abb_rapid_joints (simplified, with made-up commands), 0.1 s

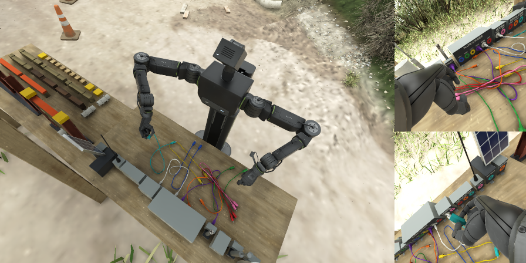R joints 101 68 -98 120 80 -49 134, 523 -165 282, 24 87 -43, 58 -49 -65, 3, tips 15 27 90, 16 49 91, 6 38 52, -9 36 47, -19 35 43. L joints 97 104 -107 129 80 -43 27, 391 350 171, -2 -26 -97, -100 9 -1, 16, tips 14 -20 90, 14 -59 91, 5 -36 62, -9 -34 56, -18 -33 50. Torso joints 751. Base. Camera 846 255 1182, -48 -23 -85, -55 83 9
T_ROB_R: MoveAbsJ [100.6,68.0,-97.7,120.3,80.2,-49.3,133.5], v10, fine, tool0;
T_ROB_R: g_MoveTo 3.3;
T_ROB_R: Set_thumb [14.9,27.1,89.9];
T_ROB_R: Set_index [15.6,48.5,91.1];
T_ROB_R: Set_middle [5.6,37.5,52.3];
T_ROB_R: Set_ring [-8.9,36.2,47.3];
T_ROB_R: Set_little [-18.5,35.4,42.9];
T_ROB_L: MoveAbsJ [96.6,103.9,-106.6,129.1,80.2,-43.4,26.8], v10, fine, tool0;
T_ROB_L: g_MoveTo 15.6;
T_ROB_L: Set_thumb [13.7,-19.6,90.3];
T_ROB_L: Set_index [14.1,-59.3,91.3];
T_ROB_L: Set_middle [5.2,-36.4,62.0];
T_ROB_L: Set_ring [-8.6,-33.8,55.7];
T_ROB_L: Set_little [-18.0,-32.5,50.1];
Set_torso [750.9];
Set_base [0.0,0.0,0.0];

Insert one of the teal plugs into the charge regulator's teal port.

T_ROB_R: MoveAbsJ [96.6,64.1,-101.7,114.3,76.0,-54.0,135.6], v300, fine, tool0;
T_ROB_R: g_MoveTo 0.0;
T_ROB_R: Set_thumb [17.6,48.4,77.2];
T_ROB_R: Set_index [20.3,26.8,74.2];
T_ROB_R: Set_middle [5.6,37.6,52.3];
T_ROB_R: Set_ring [-9.1,36.4,47.2];
T_ROB_R: Set_little [-18.2,35.4,42.8];
T_ROB_L: MoveAbsJ [96.5,103.9,-106.7,129.1,80.1,-43.2,26.8], v10, fine, tool0;
T_ROB_L: g_MoveTo 16.1;
T_ROB_L: Set_thumb [13.6,-19.5,90.1];
T_ROB_L: Set_index [13.6,-59.5,91.2];
T_ROB_L: Set_middle [5.3,-36.4,62.1];
T_ROB_L: Set_ring [-8.7,-33.7,55.0];
T_ROB_L: Set_little [-17.3,-32.5,49.4];
Set_torso [751.8];
Set_base [0.0,-0.1,0.0];
